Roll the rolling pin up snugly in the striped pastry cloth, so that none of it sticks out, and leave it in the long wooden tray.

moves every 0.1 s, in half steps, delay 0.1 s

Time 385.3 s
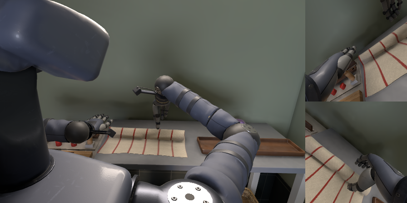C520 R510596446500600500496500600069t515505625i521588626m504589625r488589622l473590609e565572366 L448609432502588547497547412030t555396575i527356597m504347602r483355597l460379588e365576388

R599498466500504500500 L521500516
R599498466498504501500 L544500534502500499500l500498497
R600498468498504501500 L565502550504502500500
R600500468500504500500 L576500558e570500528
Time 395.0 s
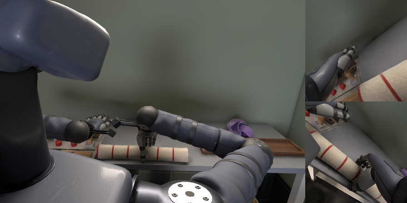C520 R493613411500600500497500600069t515505625i521588626m504589625r488589622l473590609e570580361 L448609432502588547497547412029t556396574i527356597m504347602r483355597l460377585e365567388

hold
Rt500507500i500492500m500492500r500492500l500492500
Rt500510500i500489500m500488500r500488500l500489500
Rt500510500i500489500m500488500r500488500l499489500
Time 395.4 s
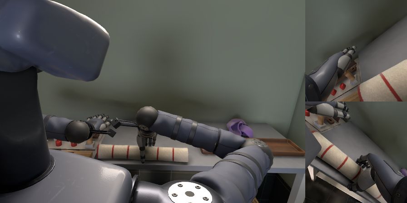C520 R493613411500600500497500600065t515506625i521587626m504587625r488587622l473588609e570580361 L448609432502588547497547412029t556396574i527356597m504347602r483355597l460377585e365567388

Rt500510500i500488500m500488500r500488500l499489500
Rt500509500i500488500m500489500r500489500l500490500
Rt500510500i500494500m500495500r500495500l500495500
Rt500504499i500498499m500499499r500494500l500495500
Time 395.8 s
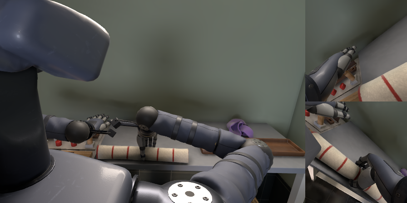C520 R493613411500600500497500600040t515517625i521572626m504572626r488571622l472572609e570580361 L448609432502588547497547412029t556396574i527356597m504347602r483355597l460377585e365567388

R500500500t500510498i500493499m500496499r500493500l500495500
Rt501518496i499488497m500493498l500495500
Rt501524495i499486497m500492498r500495498
Rr500494498
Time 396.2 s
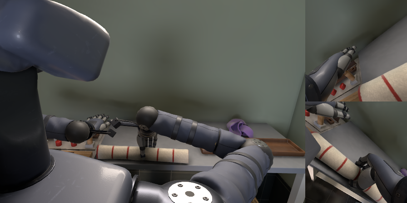C520 R493613411500600500497500600039t515516625i521571626m504570625r487568623l472567609e570580361 L448609432502588547497547412029t556396574i527356597m504347602r483355597l460377585e365567388

hold
Rr501496499
hold
R500488504
R500472513
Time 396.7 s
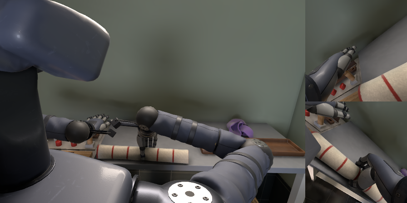C520 R493613411500600500497500600038t516516625i521570626m504569625r487568622l472565609e570580361 L448609432502588547497547412029t556396574i527356597m504347602r483355597l460377585e365567388

R503466534500498500500i500487497
R506476557e490480512
R508488574500498500500
R508494583
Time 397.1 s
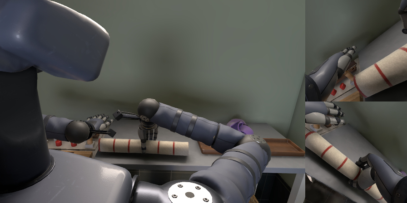C520 R494608419500600500496500600038t516517625i521570626m504569625r488568622l472565609e568577363 L448609432502588547497547412029t556396574i527356597m504347602r483355597l460377585e365567388

R509496587502498499500
R509496585503496501500
R508498579
R508504565
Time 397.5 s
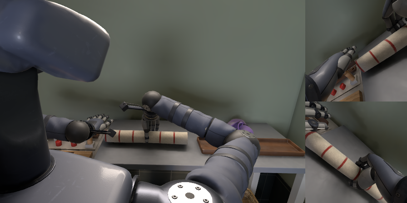C520 R496608437500600499494501600038t516517625i521570626m504569625r488568622l472565609e563577367 L448609432502588547497547412029t556396574i527356597m504347602r483355597l460377585e365567388

R503510552502498499500
R501516542
R500518531
R501518520e493502504
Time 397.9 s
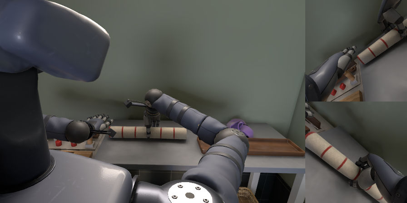C520 R497610448500600500492500600038t516517625i521570626m504569625r488568622l472565609e558578371 L448609432502588547497547412029t556396574i527356597m504347602r483355597l460377585e365567388

R501512511
L499500498
hold
hold
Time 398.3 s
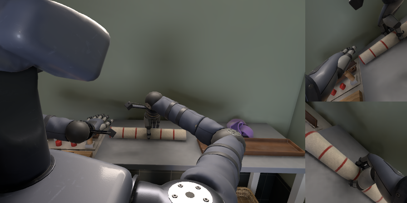C520 R498613452500600500492500600038t516516625i521570626m504569625r488568622l472565609e556578371 L448609432502588547497547412029t556396574i527356597m504347602r483355597l460377585e365567388

hold
R500498500
hold
hold
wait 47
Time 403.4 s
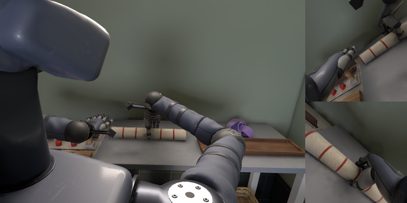C520 R498613452500600500493500600038t516517625i521570626m504569625r488568622l472565609e556578371 L448609432502588547497547412029t556396574i527356597m504347602r483355597l460377585e365567388

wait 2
R499500498t500521496i500491498m500497499r500499499l500502501
Rt500507499i500503500m500507500r500509500l500510502
Rt499493500i500515500m500517500r500516500l499519501
Rt499487500i500517500m500518500l500518499
Rt499485500i500515500r500513499l502511498
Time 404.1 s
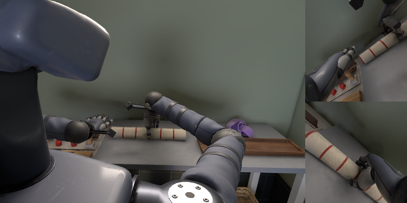C520 R498613452500600500493500600043t516518625i521576626m504577625r488576622l472577612e556578371 L448609432502588547497547412029t556396574i527356597m504347602r483355597l460377585e365567388

Rt500492500i500506500l501507498
Rt500498500
hold
hold
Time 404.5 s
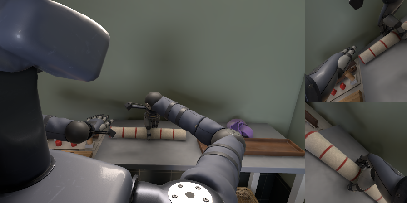C520 R497613452500600500493500600070t515504625i521589626m504589625r488589621l472590609e556578371 L448609432502588547497547412029t556396574i527356597m504347602r483355597l460377585e365567388

hold
R501500497
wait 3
R499492498
R499478498
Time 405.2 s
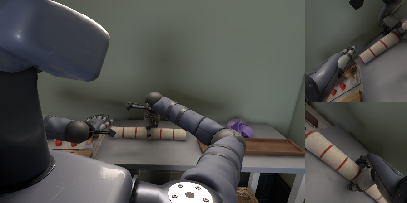C520 R498613452500600500493500600069t515505625i521589626m504589625r488589621l472591609e556578371 L448609432502588547497547412029t556396574i527356597m504347602r483355597l460377585e365567388

R499458498
R500446500
R513438498500502500500
R530434492
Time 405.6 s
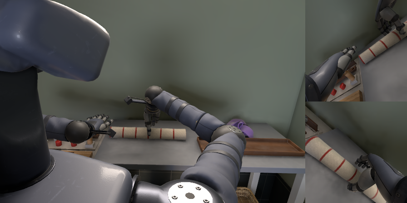C520 R498606452500600500493500600069t515505625i521589626m504589625r488589621l472591609e556575372 L448609432502588547497547412029t556396574i527356597m504347602r483355597l460377585e365567388

R556450481500502500500
R582476471500504500500e559486462
R597494466500504500500 L516500510
R600498464498504501500 L537500529503500501500
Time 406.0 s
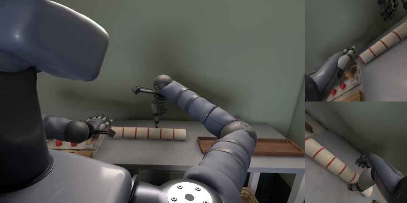C520 R508596448500600500495500600069t515505625i521589626m504589625r488589621l472591609e564571367 L448609432502588547497547412029t556396574i527356597m504347602r483355597l460377585e365567388

R599500465498504501500 L558500545
R599500466500506500500 L572500556504500500500e572502529
R597500466 L579500561e580500527
R598500463499504498500 L580498563504500498500e580502523
